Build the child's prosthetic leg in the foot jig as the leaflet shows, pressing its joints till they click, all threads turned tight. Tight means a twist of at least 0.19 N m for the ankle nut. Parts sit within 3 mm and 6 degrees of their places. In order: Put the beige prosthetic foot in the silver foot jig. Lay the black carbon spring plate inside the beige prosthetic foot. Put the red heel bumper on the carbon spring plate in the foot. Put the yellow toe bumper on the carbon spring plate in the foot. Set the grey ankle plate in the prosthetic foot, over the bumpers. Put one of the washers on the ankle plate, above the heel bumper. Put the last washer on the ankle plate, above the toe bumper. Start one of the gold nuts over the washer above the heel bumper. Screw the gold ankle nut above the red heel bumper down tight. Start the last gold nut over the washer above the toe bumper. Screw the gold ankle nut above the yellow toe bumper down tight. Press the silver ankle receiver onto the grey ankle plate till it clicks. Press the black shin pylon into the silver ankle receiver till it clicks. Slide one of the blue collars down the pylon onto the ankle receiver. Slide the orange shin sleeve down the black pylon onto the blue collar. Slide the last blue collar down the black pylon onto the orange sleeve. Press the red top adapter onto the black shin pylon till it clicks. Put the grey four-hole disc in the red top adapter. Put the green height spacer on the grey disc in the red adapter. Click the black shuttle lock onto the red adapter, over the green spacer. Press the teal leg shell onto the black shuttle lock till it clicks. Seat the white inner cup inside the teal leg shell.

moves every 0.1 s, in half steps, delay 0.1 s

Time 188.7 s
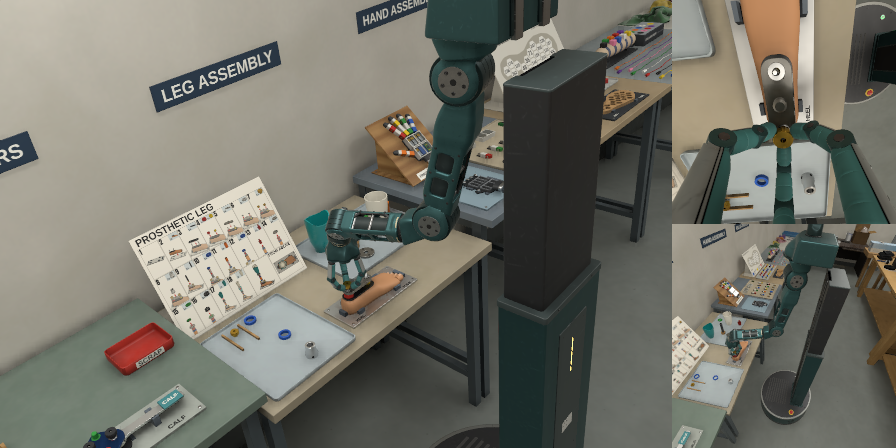C530 R476758604500600499495499400020t500481652i515509652m485509652e532685558

R497498500500616500500
R497498500500616500500
R497498500499616498500
R497498500499616498500
R497498500499616498500
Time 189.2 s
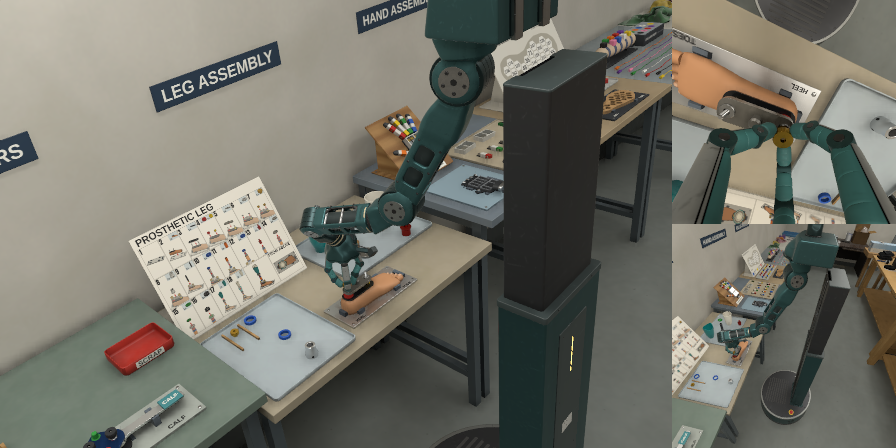C530 R475758604499600500409499459019t500481652i515509652m485509652e514676568

R498498501500616500500
R500498503500616500500
R500498503500616500500
R500498503500616500500
R501498502498616501500
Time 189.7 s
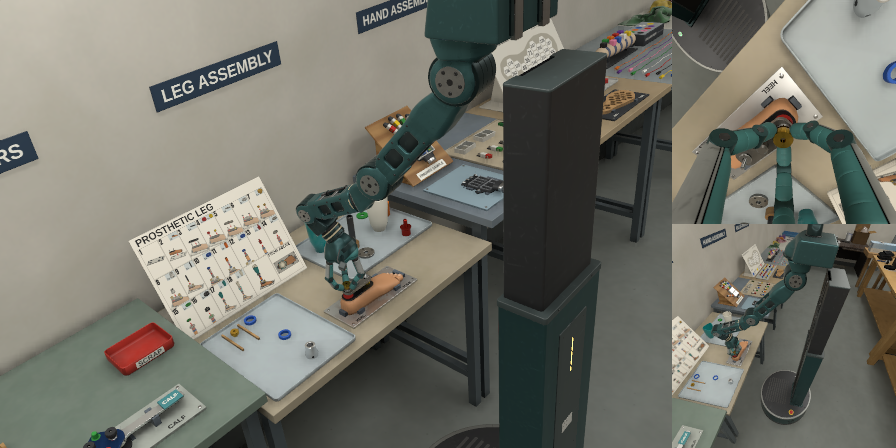C530 R475759604500600501422500563019t500481652i515509652m485509652e507667581

R501498502498616501500m510493494
R501500502500616500500
R501500502500614500500
R503498500501616502500
R503498500501616502500
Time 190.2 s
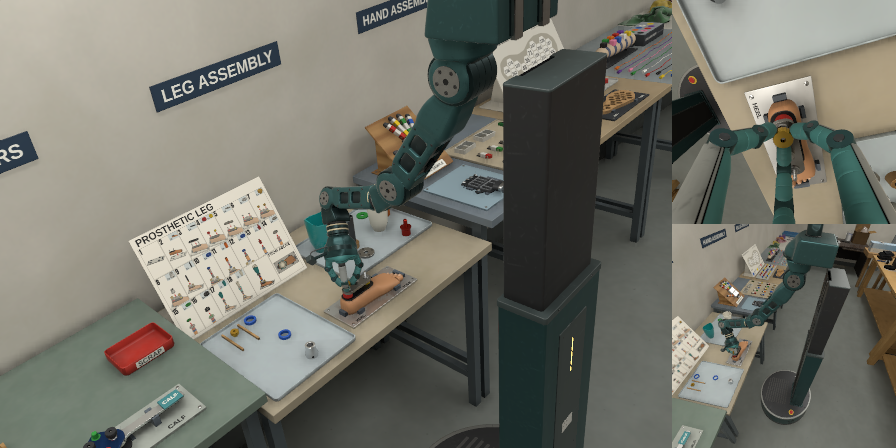C530 R475758605501600500521499598019t500481652i515509652m485509652e522676578

R503500500501616502500
R503500500501616502500
R503498498500594503500t500504498i495497497m506496497
R502498499501548502500t500501500i499500500m501500500
Rt500499500i501500500m499500500
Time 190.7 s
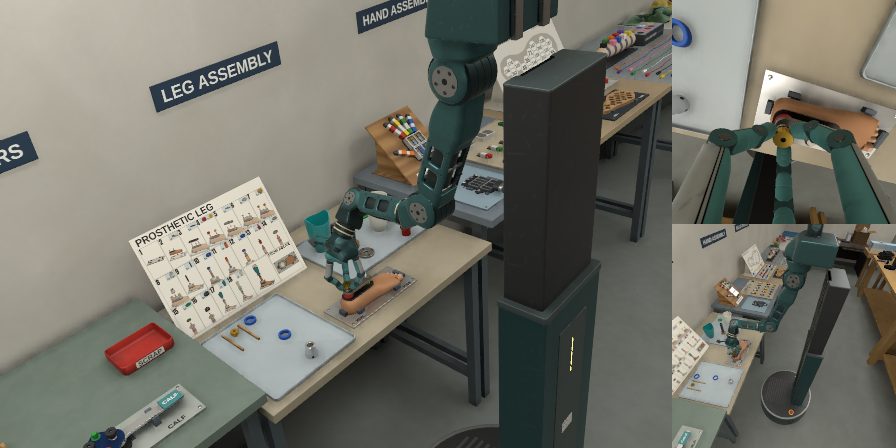C530 R476758605500600500588500547021t500480652i516509652m484509652e535684567

Rt500499500i501501500m499501500
Rt500498500i502501500m499501500
Rt500497500i502501500m498501500
Ri502501500m498501499
Rt500499500i502501500
Rt500499500i503502500m498501500
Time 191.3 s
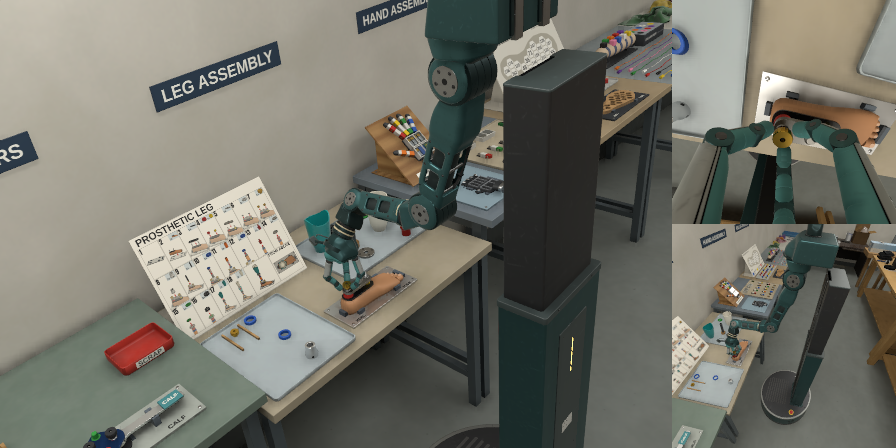C530 R476758605500600500588500547027t500477652i518510652m481511652e535684566

hold
R500500500500478500500
R500498500500432500500
R498498501500398500500m499501500
R498498501499386498500
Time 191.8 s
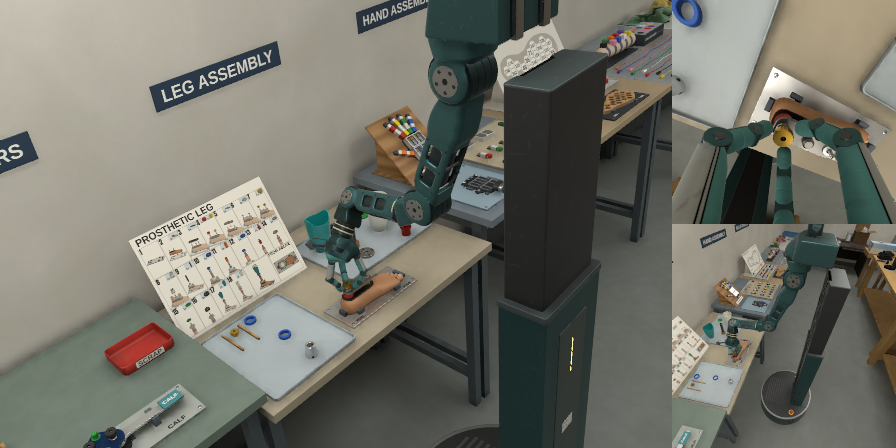C530 R476758605500600501559499581031t500476652i521512652m480512652e529681572

R499496498499384498500
R499496498499384498500
R499496498499384498500
R499496498500384500500
R499498498500384500500
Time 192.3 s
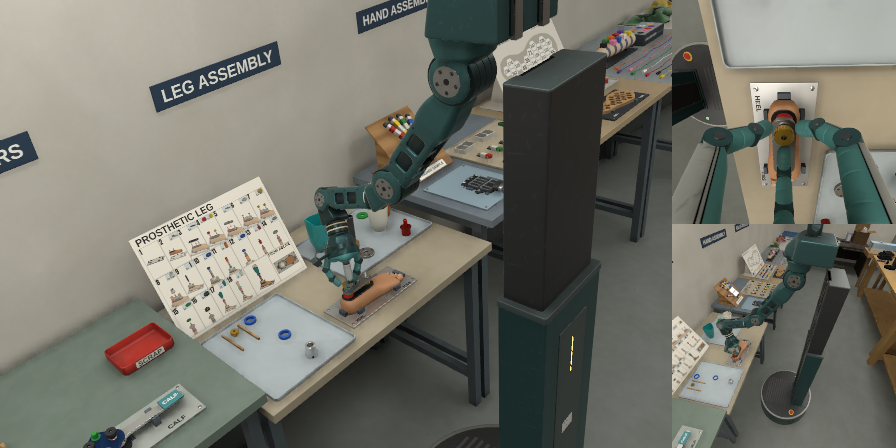C530 R476757605500600501455499589032t500476652i521512652m479512652e513671581

R499498498500386500500
R499498498499384498500
R499500498499384498500
R499500498500384500500
R502500499501384502500
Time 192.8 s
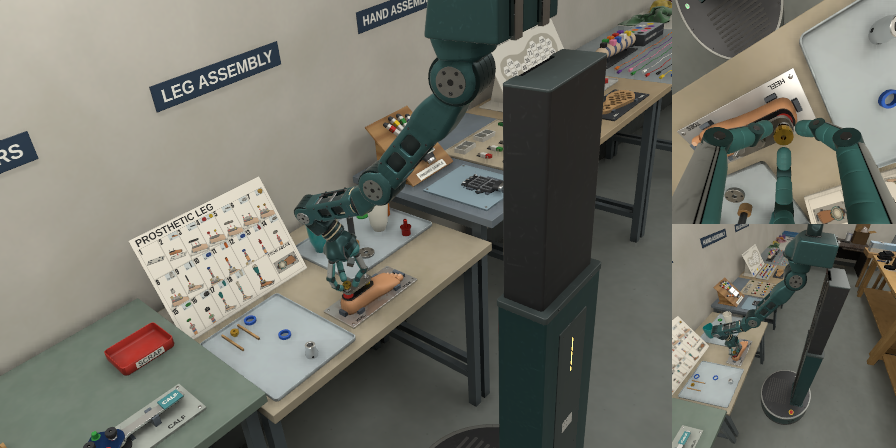C530 R475757604500600499400500500032t500476652i521512652m479512652e509672574

R502500499503386500500
R502502499502386499500
R502502499500384500500
R500502500500384500500
R502502499501384502500
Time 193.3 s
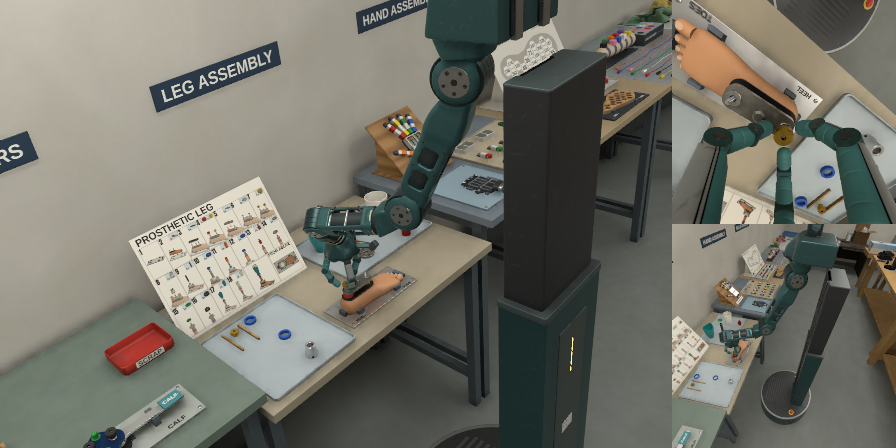C530 R475758604500600499455499411032t500476652i521512652m479512652e524682561

R502504499501384502500
R503504500500390500500t500505500i496498500m503498500
R503502500500400500500t500510500i491495500m508495500
R500502500500410503500t500512500i490494500m509495500
R498502501501442502500t500501500i494496500m507496500
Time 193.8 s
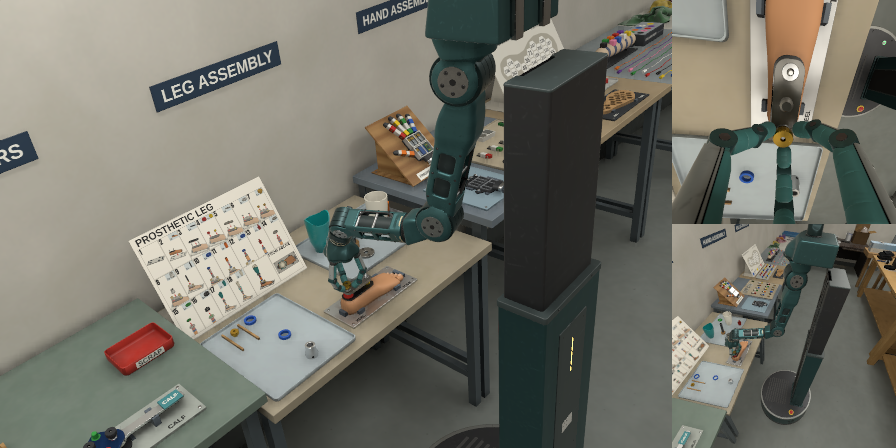C530 R476758604500600500550499413021t500482654i516509653m483510653e539686556

Rt500503497i497498497m503499498
Rt500506495i491495493m508496494
R500502500498500501500t500510495i489493492m511494493
Rt500509496m510494494
Rt500506497i491495495m508496496
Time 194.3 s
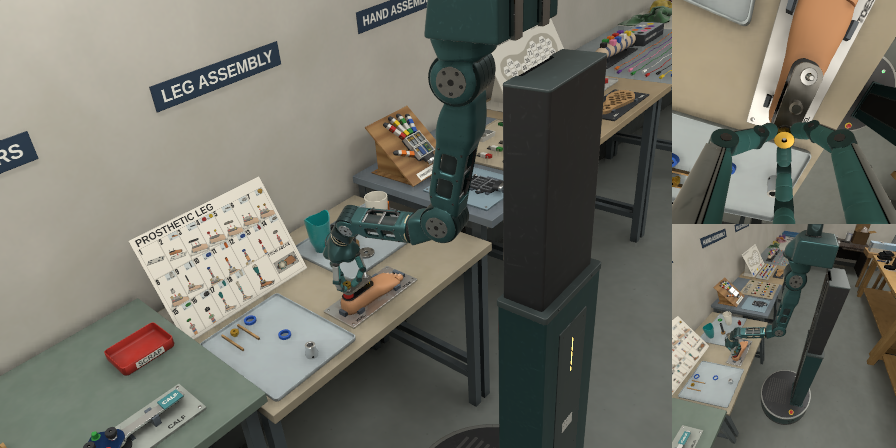C530 R475759604500600500558500419019t500483652i516509652m484509652e540686556

R500498500500504500500
R502498499500536500500t500511495i485491492m514492492
R502500499499572498500t500514493i482489489m518490489
R500500500499592498500t500515493
R500498500502606499500t500516492i481489488m519489488
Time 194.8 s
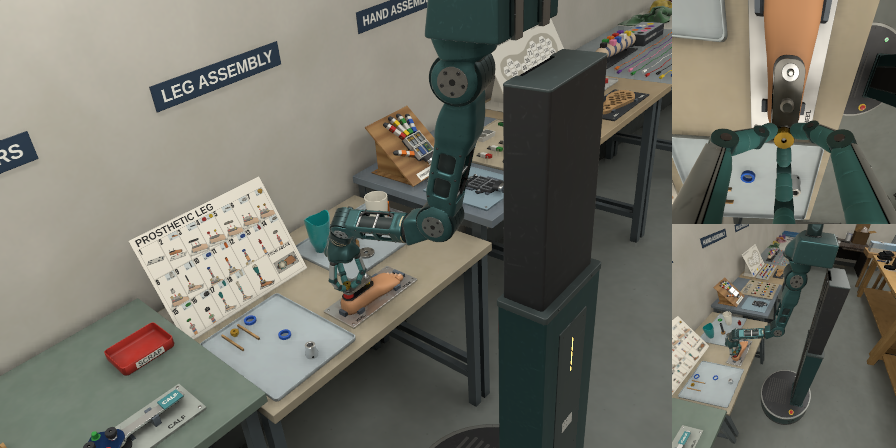C530 R476759604500600499516499401018t500483651i515509651m484509651e535685557

R500498500502614499500t500518491i478487486m522488486
R500498500500616500500t500519490i475486483m524486484
R502498499500616500500t500520489i474485482m525486483
R502498499500616500500
R500498500499616498500
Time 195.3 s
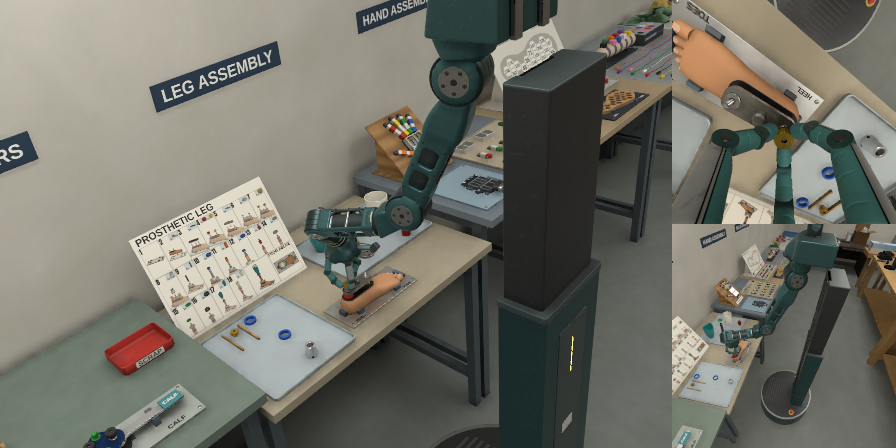C530 R476759604499600500420500440018t500483651i515508651m484509651e518679565

R500498500499616498500
R503498500500616500500
R503498500500616500500
R502498499500616500500
R502498499498616501500
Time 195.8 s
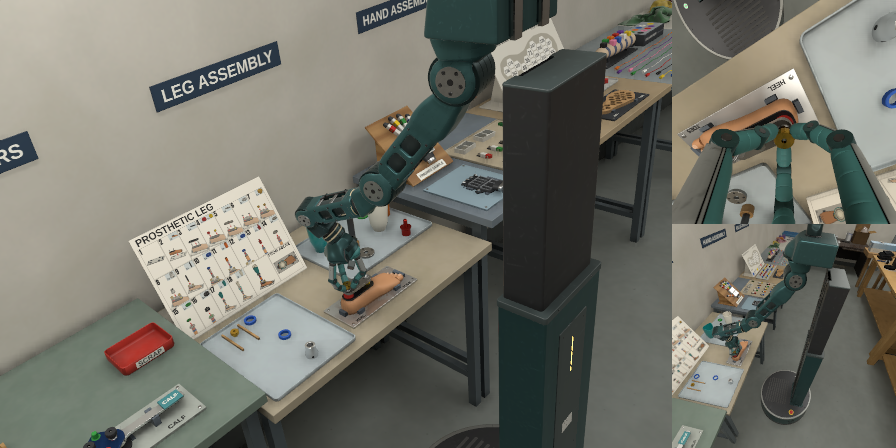C530 R476759604500600501410500544018t500483651i515508651m484509651e508669579

R501498502498616501500
R500498500500616500500
R500498500500616500500
R500498500501616502500
R500498500501616502500
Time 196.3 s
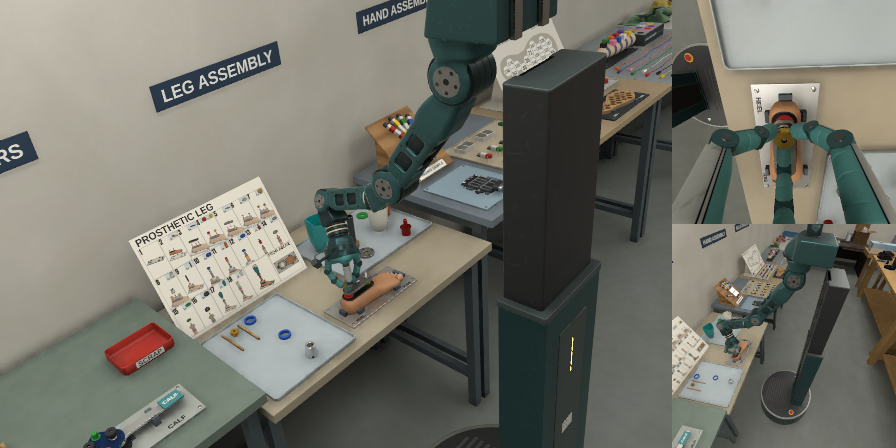C530 R476759604501600500498500600018t500483651i515508651m484509651e519675580

R500498500500616503500
R500498500501616502500
R500498500501616502500
R499498498501596502500t500511495i485491492m515492492
R499498498501550502500t500501500i498499500m502499500
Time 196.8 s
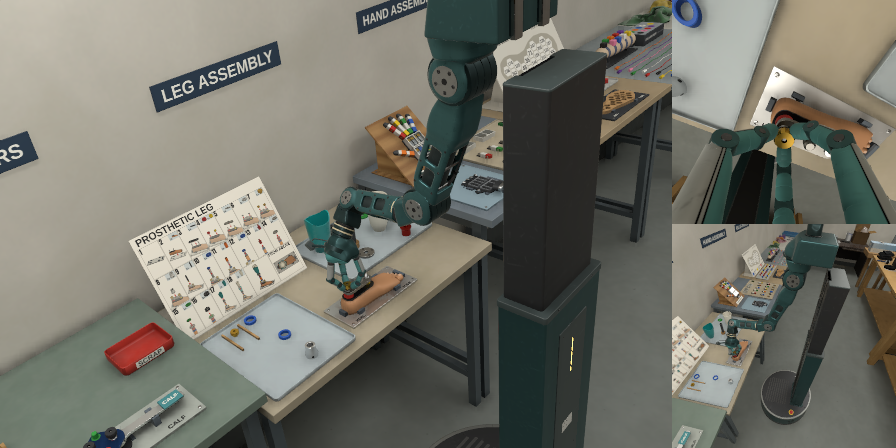C530 R476759604500600499585500552018t500483651i515509651m484509651e534683567

R500498500t500499500i501500500m499500500
Rt500499499i501500499m499501499
Rt500498499i501500499m499501499
Rt500498500i501501499m498501500
Rt500498500m498501500
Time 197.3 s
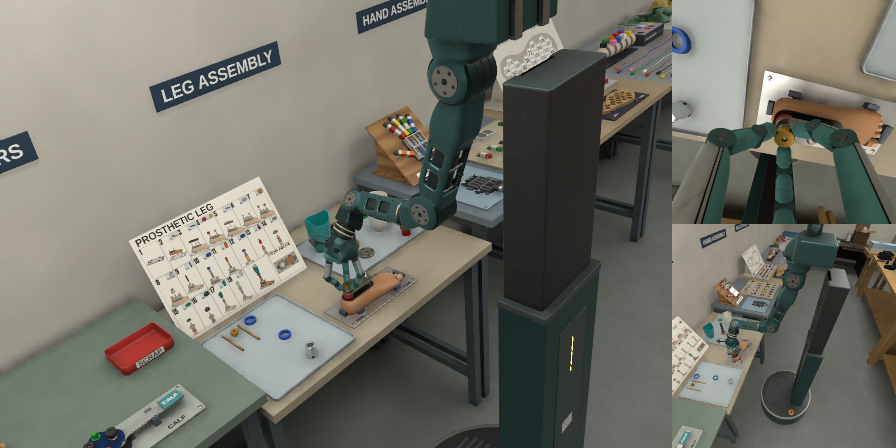C530 R475758604500600499588500547024t500480651i518510652m482510651e535684566

Rm499500500
R500500500500480500500
R500500500502436499500
R501498502502402499500
R500496503500390500500
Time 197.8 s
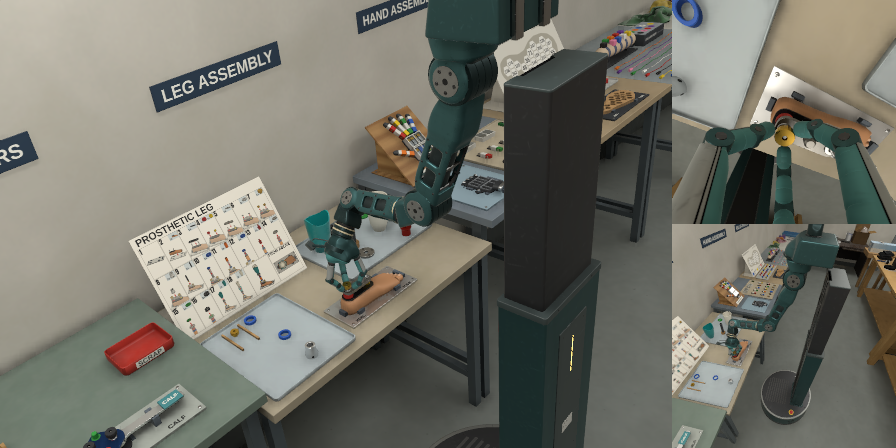C530 R476758604500600501561499579026t500479651i519511652m481511651e530681572

R498496501498388501500
R500496500499388498500t500499500i501501500m499500500
R500496500499388498500t500498501m499501501
R497496500500390500500
R497498500500390500500i501501501m499501501
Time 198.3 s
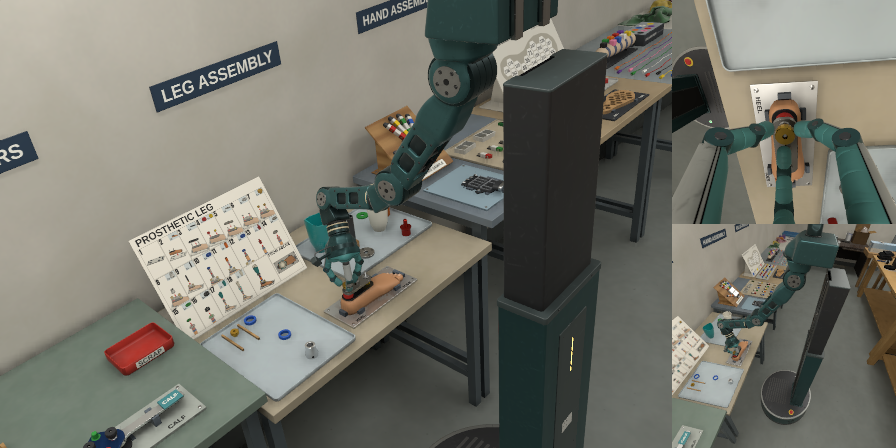C530 R476757604500600500461499592029t500477652i520511651m480511652e514672581

R500500500500390500500t500499500
R500498500499390498500t500499500m499501500
R499498498500390500500
R499500498500388500500
R502502499502388499500
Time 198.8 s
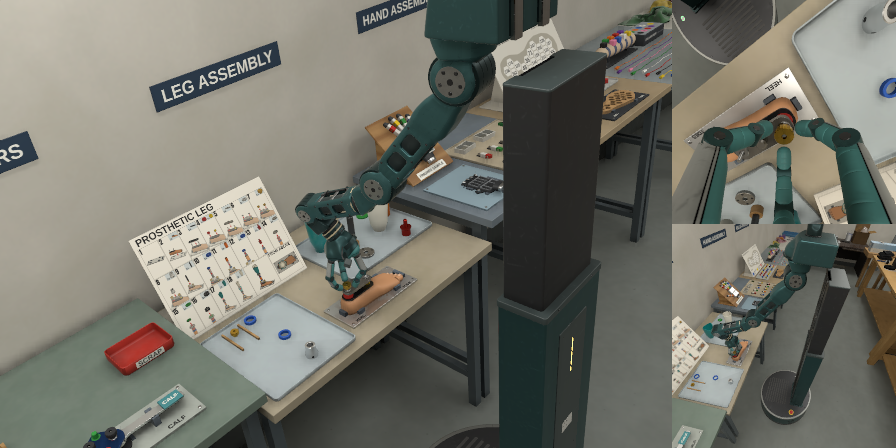C530 R476757604499600499401500511031t500476652i521512652m479512652e509671575

R500500500502390499500
R502500499500390500500
R502502499501390502500
R502504499501390502500
R502502499500390500500
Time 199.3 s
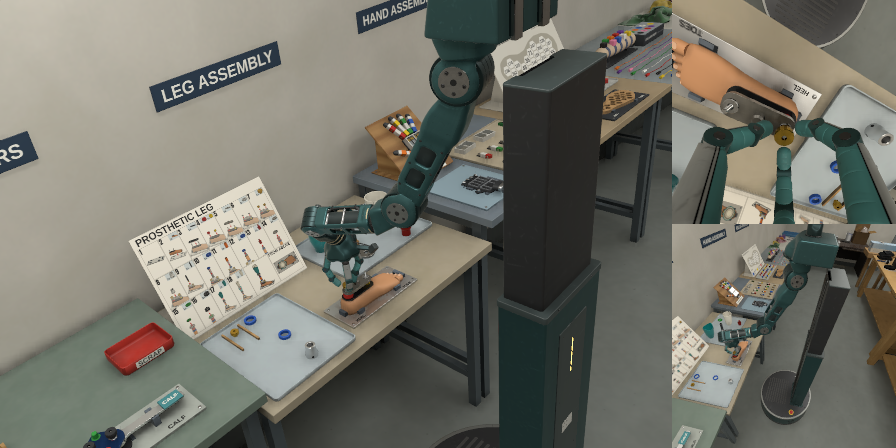C530 R476758604500600499441499419032t500476652i521512652m479512652e522681563

R502502499500388500500
R502504499501390502500t500505500i496498500m504498500
R502504499501394502500t500510500i491495500m509495500
R501502502501412502500t500512500i490494500m510494500
R500500503501452502500t500501499i498499499m501499499
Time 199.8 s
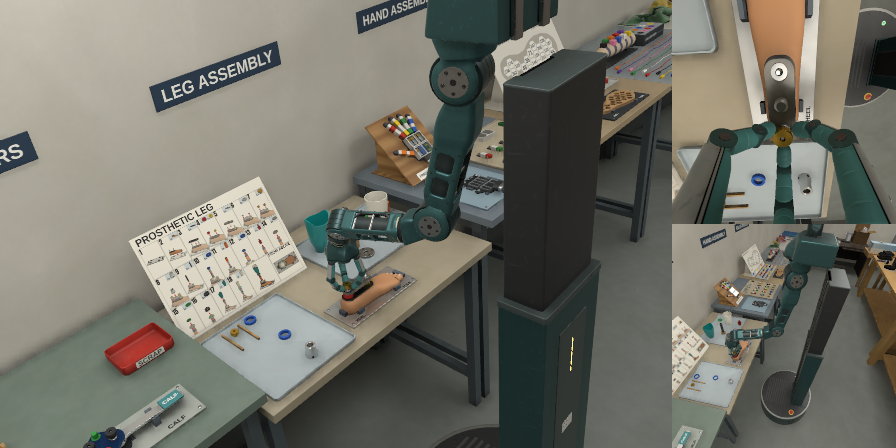C530 R476758604500600500535500406021t500481654i516509653m483510654e538686556

Rt500507495i490495493m511494493
Rt500516489i480489485m522487484
R500500500500500500500t500522487i475485481m528484480
Rt500520489i477487484m525485483
Rt500514494i484491491m519489489
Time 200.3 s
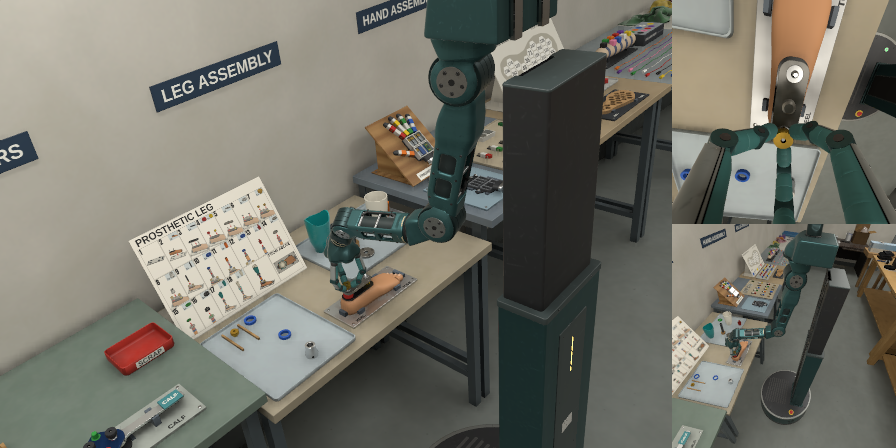C530 R476759604500600500541500409018t500482651i514508651m484509651e539686556

R499498498500516500500t500518490i478488486m524486484
R500498497500556500500t500521488i476486483m527484481
R500498497500588500500
R498500497500602500500t500524486i472484479m531482477
R496498498499604498500t500527483i469483475m534480472
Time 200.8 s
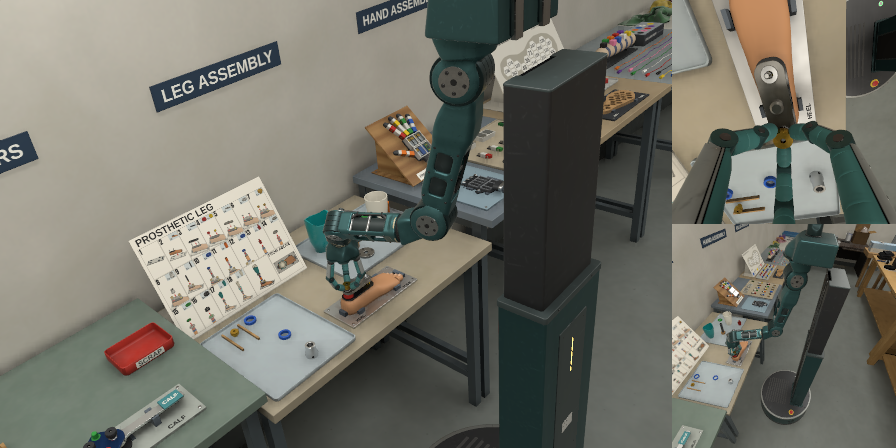C530 R476759604500600500486500401018t500482651i513508651m484509651e531684558

R499498498499602498500t500530480i466481471m537478468
R497498500500602500500i467481471
R497498500500604500500t500529481i467482472m537478467
R497498500499604498500m537478467
R497498500499602498500
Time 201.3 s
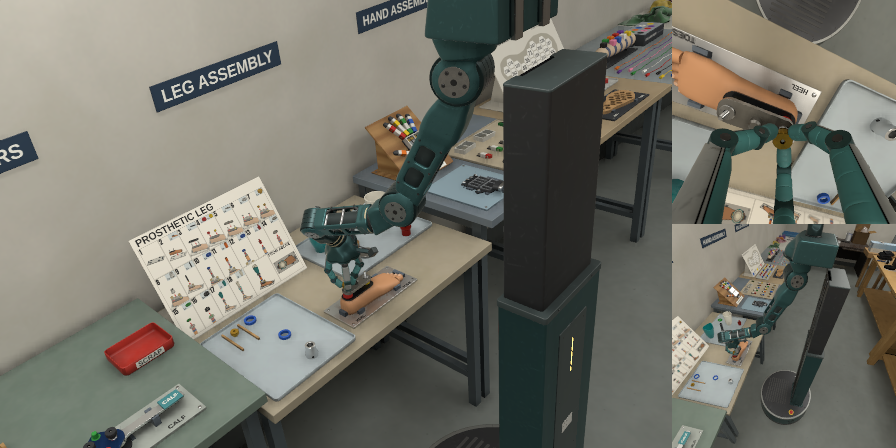C530 R475759604499600501410500456017t500483651i513507650m483510651e514676568

R498496501497602500500
R500496500497602500500t500526484i471484477m534479472
R500498500499602498500i470484476m535479471
R501498502499602498500t500521488i476487483m529482478
R501496502498602501500i477488484m528482479
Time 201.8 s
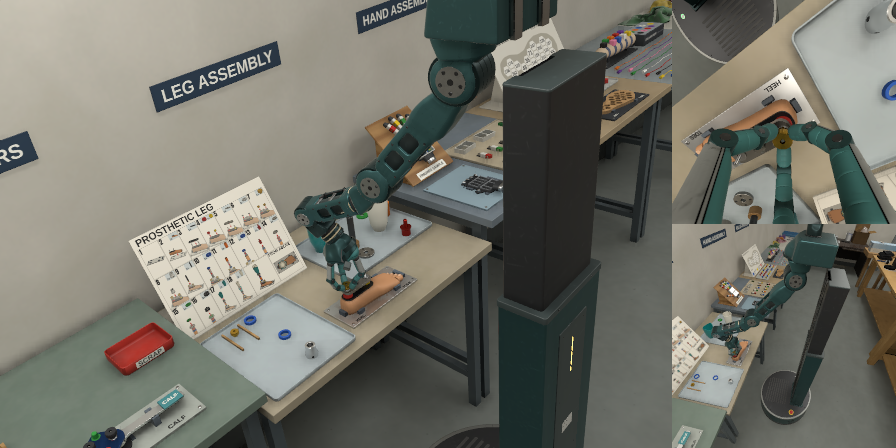C530 R475759604500600500413500549017t500483651i513507650m483510651e506667580

R501496502500602500500t499522487i475487482m530481477
R501498502500594500500t499525485i472485479m533479473
R503498500498574501500t499528482i469483474m536477468
R503498500498558501500t499529481i467483473m537477466
R500498500500552500500t499529481i467483473m537476466
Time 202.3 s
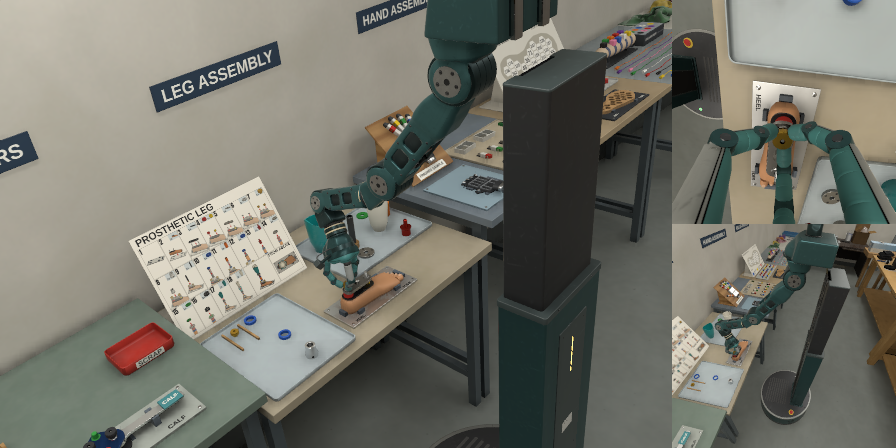C530 R475758604500600500472500596017t500483651i512507650m483510651e514671582

R500500500500550500500t499529481i468483473m537476466
R501500502501552502500t499529481i468483473m537477467
R503498500500546500500t499529481i468483473m537477467
R503498500500532500500t499529481i468484474m537476467
R502498499500522500500t499529481i468484474m537476467
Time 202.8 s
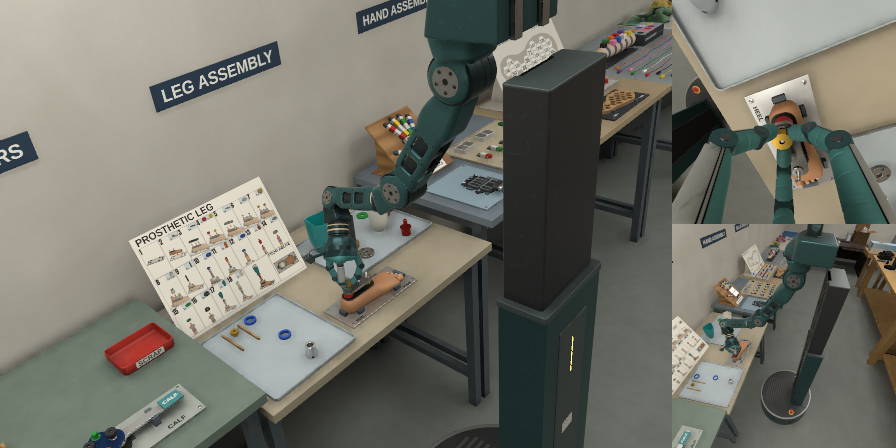C530 R475758604500600500513500599017t500483651i512507650m483510651e521675579

R502500499500518500500t499529481i468484474m537476466
R500498500501518502500t499529481i468484474m537476466
R502500499500494500500t499529481i469484475m537476466
R502500499t499529481i469484475m537476466
Rt499529481i469485475m537476466
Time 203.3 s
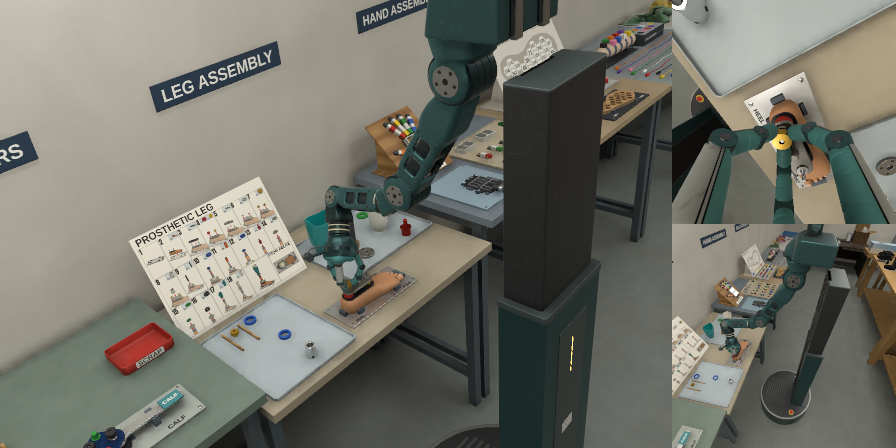C530 R475759604501600500517500599017t500483651i512507650m483510651e521676579

Rt499529481i469485475m537476466
Rt499529481i469485475m537476466
Rt499517491i481491488m523484484
Rt500502499i498499499m503498499
Rt500499500i501500500m499500500
Rt500499500i501501500
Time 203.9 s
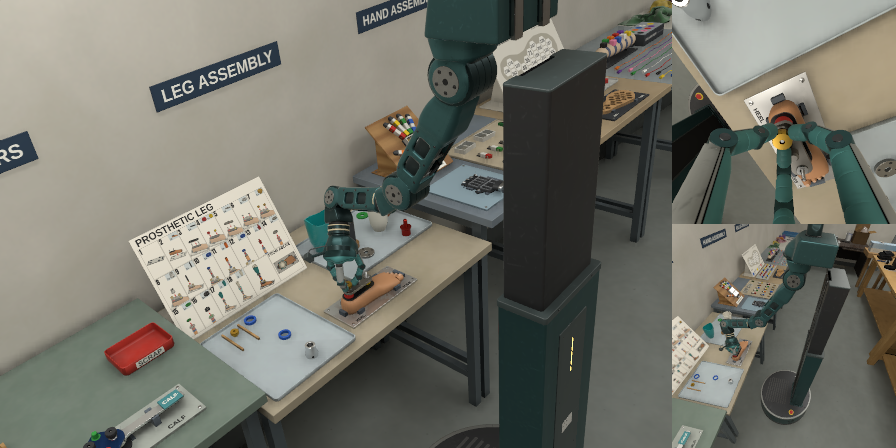C530 R475758604501600500517500599021t500482651i514508651m481511652e521676579

Rt500498500m499500500
Ri500500499m499501499
Rt500498500i500500499
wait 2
Ri499499499m501500501
Rt500501500
Rm501500500
hold
R500492500
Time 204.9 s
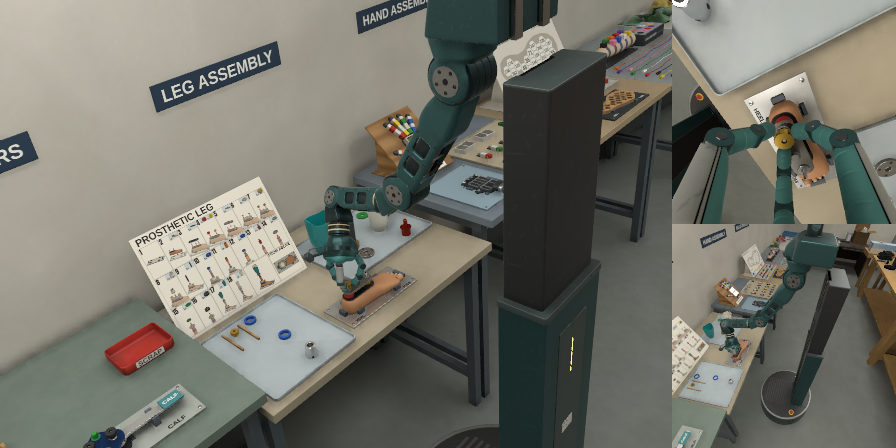C530 R475759604501600500517500599025t500480651i516509650m480512652e521676579

R500476500i498499499
R498464497500502500500t500496500i503502500m497501500
R493464490500506500500t500494501i506504502
R483476481500516500500i507504502m497502501
R466494465500528500500t500497501i505503502
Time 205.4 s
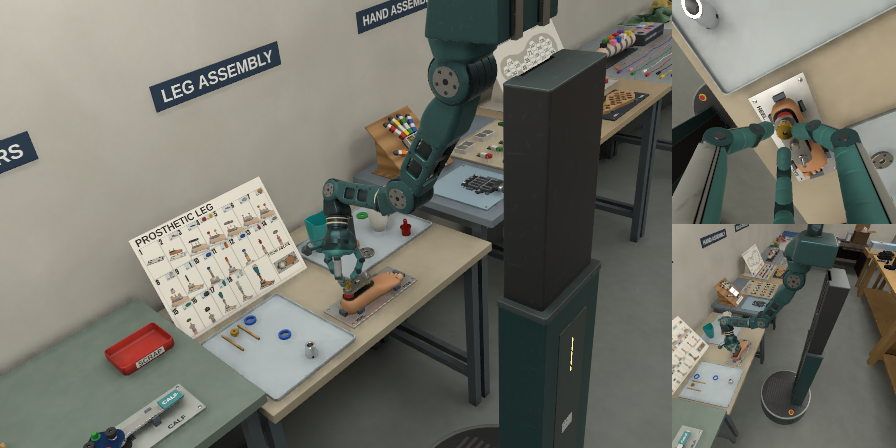C530 R474751603500600500521500598031t500476652i519511651m478513652e524678575

R448508449500540500500t500498501
R434514432500554500500
R426514423500562500500t500499500i501501500
R422510421501564502500
R421504419500564503500
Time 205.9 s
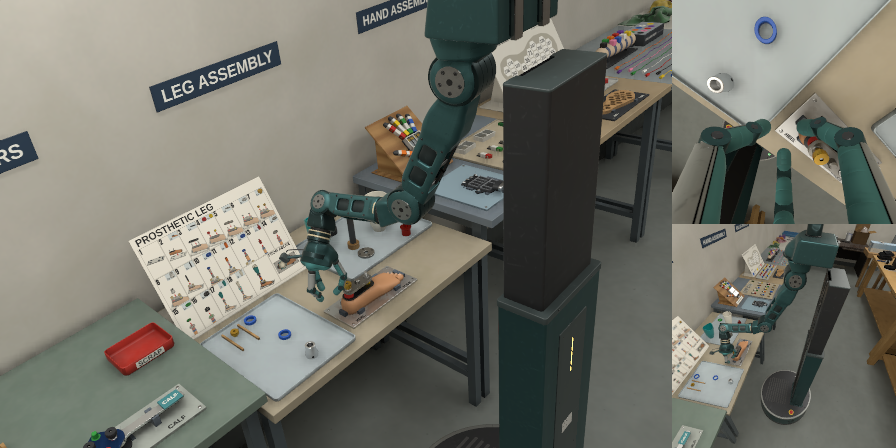C530 R458754586502600500562499578037t500473653i523513652m477513653e522680565

R423502418500564503500
R423502423501562502500
R425502424501562502500
R431500429500556503500
R442498441500544503500
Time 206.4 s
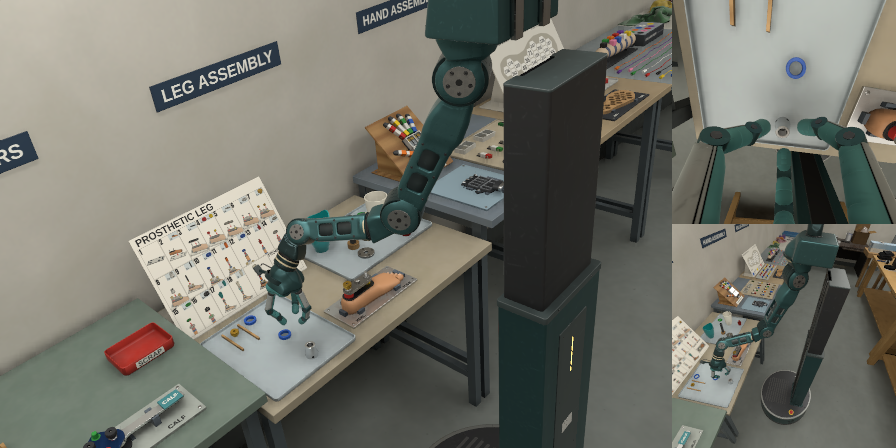C530 R437754565501600500595499530037t500473652i523514652m477513653e514678556

R459500459501532502500
R475500474501522502500
R486500485498512501500
hold
R500500500500502500500
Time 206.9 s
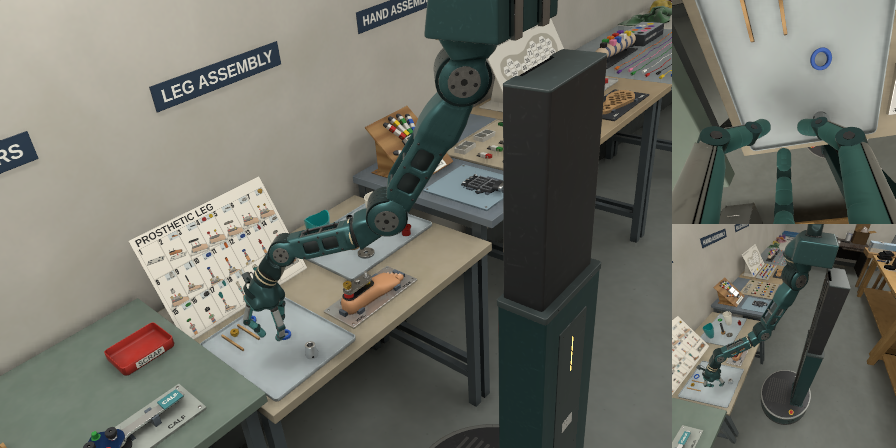C530 R428754556500600499600500508037t500473652i523514652m477513653e508675552

hold
hold
B503500500
B512500500
R498500501 B526500500
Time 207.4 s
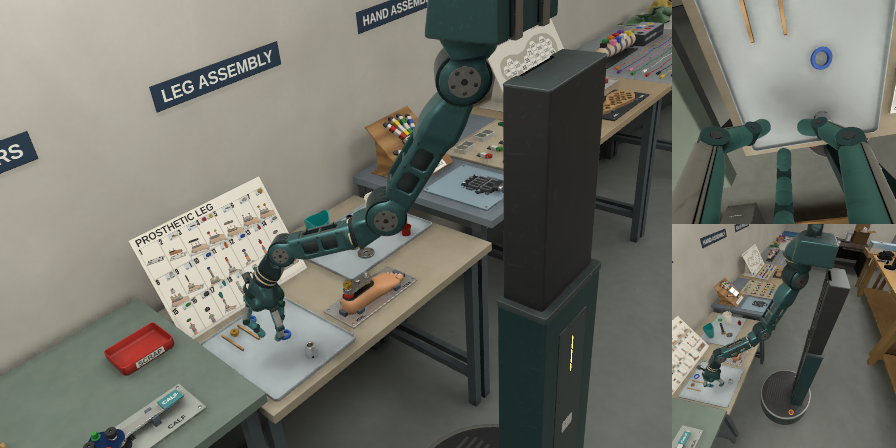C530 R428754557500600500600500507037t500473652i523514652m477513653e507675554

B540500500
B550500501
B557500501
B559500501
B557500501
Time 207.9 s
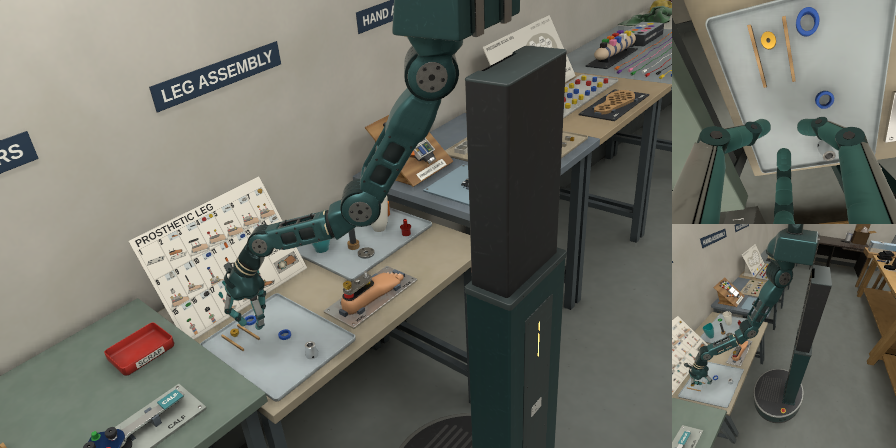C530 R409754574500600500600500507037t500473652i523514652m477513653e487675572

B552500501
B542500500
B530500500
B516500500
R506496495501500502500
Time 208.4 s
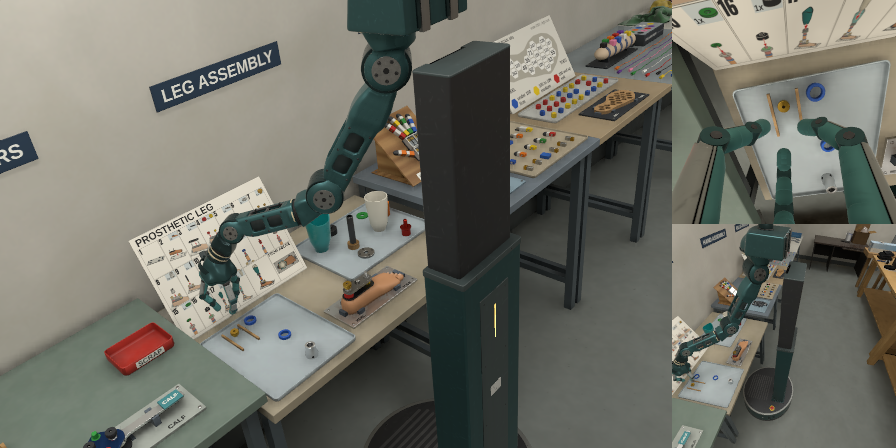C530 R392755591501600499600499507037t500473652i523514652m477513653e472675587

hold
hold
hold
R495502504
hold
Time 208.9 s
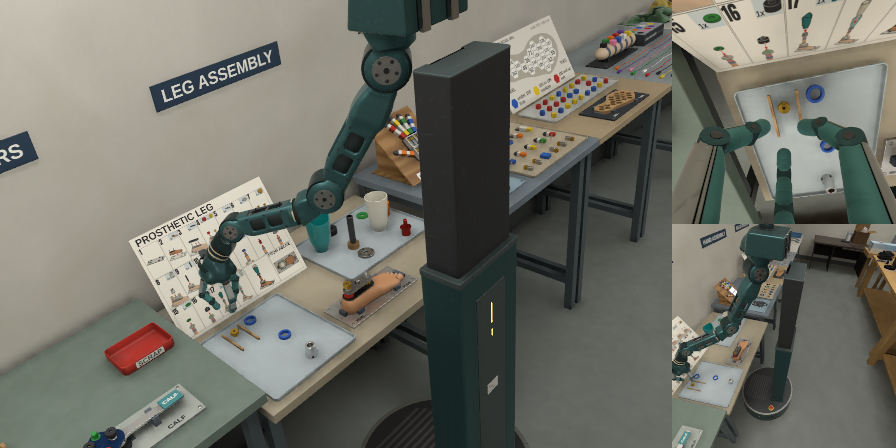C530 R393754590500600500600500507037t500473652i523514652m477513653e473676586

hold
hold
hold
R502504499
R498518501e500518500
